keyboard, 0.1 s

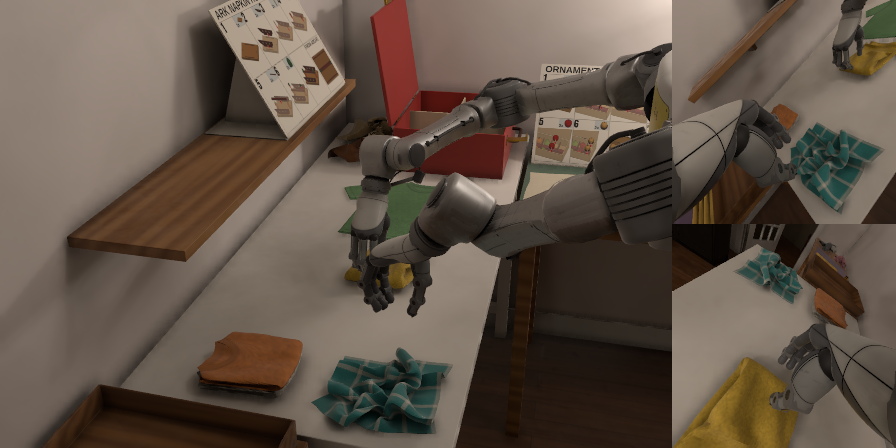R 58 822 1462, 6 99 13, -41 14 -90, 47, tips 13 19 134, 25 82 135, 6 82 135, -11 83 132. L 77 664 1039, 0 100 0, 79 0 -61, 33, tips 15 -26 134, 25 -75 135, 7 -75 135, -11 -75 132. Base. Camera 888, -2 45 89, 100 4 0

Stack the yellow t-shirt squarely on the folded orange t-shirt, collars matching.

R> f2 x1
